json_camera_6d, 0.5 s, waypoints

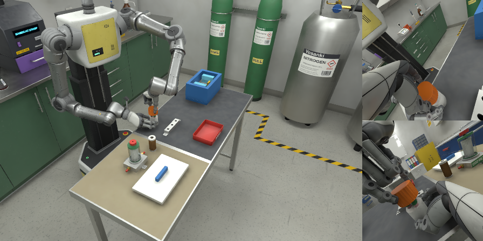R -167 3 1505, 82 11 57, 43 55 -72, 41, tips 14 20 134, 26 77 136, 6 77 135, -11 47 60. L -165 -72 1458, -2 80 60, 52 52 -68, 31, tips 13 -16 134, 16 -79 135, 7 -48 68, -11 -46 60. Base. Camera 937, 0 -80 -60
{"right": {"position": [-0.167, 0.003, 1.505], "rotation": [0.387, -0.830, -0.402, 0.426, 0.547, -0.721], "gripper": 0.041, "thumb": [0.014, 0.020, 0.134], "index": [0.026, 0.077, 0.136], "middle": [0.006, 0.077, 0.135], "ring": [-0.011, 0.047, 0.060]}, "left": {"position": [-0.165, -0.072, 1.458], "rotation": [0.853, -0.299, 0.427, 0.521, 0.517, -0.679], "gripper": 0.031, "thumb": [0.013, -0.016, 0.134], "index": [0.016, -0.079, 0.135], "middle": [0.007, -0.048, 0.068], "ring": [-0.011, -0.046, 0.060]}, "base": [0.000, 0.000, 0.000]}

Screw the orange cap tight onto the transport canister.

{"right": {"position": [-0.166, 0.004, 1.506], "rotation": [0.387, -0.830, -0.402, 0.426, 0.547, -0.721], "gripper": 0.026, "thumb": [0.016, 0.058, 0.122], "index": [0.024, 0.059, 0.131], "middle": [0.005, 0.059, 0.129], "ring": [-0.011, 0.047, 0.060]}, "left": {"position": [-0.165, -0.054, 1.470], "rotation": [0.853, -0.288, 0.435, 0.520, 0.519, -0.678], "gripper": 0.015, "thumb": [0.023, -0.050, 0.126], "index": [0.021, -0.046, 0.125], "middle": [0.007, -0.048, 0.067], "ring": [-0.011, -0.046, 0.060]}, "base": [0.000, 0.000, 0.000]}
